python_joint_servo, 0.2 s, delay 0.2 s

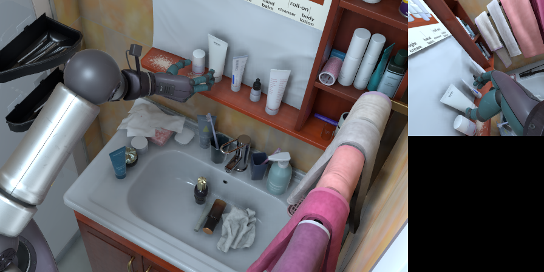R joints -17 58 25 90 53 -72 40, 693 244 525, 91 34 -26, 35 -94 0, 58, tips 15 11 124, 24 83 125, 6 84 125, -10 40 66, -21 39 60. Torso joints 938. Camera 113 -543 1542, 37 47 -80, 82 -57 4
arm.servo_j([-0.296, 1.015, 0.440, 1.571, 0.921, -1.258, 0.704])
arm.gripper.move(0.058)
arm.move_thumb(0.015, 0.011, 0.124)
arm.move_index(0.024, 0.083, 0.125)
arm.move_middle(0.006, 0.084, 0.125)
arm.move_ring(-0.010, 0.040, 0.066)
arm.move_little(-0.021, 0.039, 0.060)
torso.move(0.938)

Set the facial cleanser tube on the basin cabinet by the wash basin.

arm.servo_j([-0.319, 1.134, 0.424, 1.334, 0.924, -1.179, 0.606])
arm.move_index(0.024, 0.084, 0.125)
arm.move_little(-0.021, 0.039, 0.059)
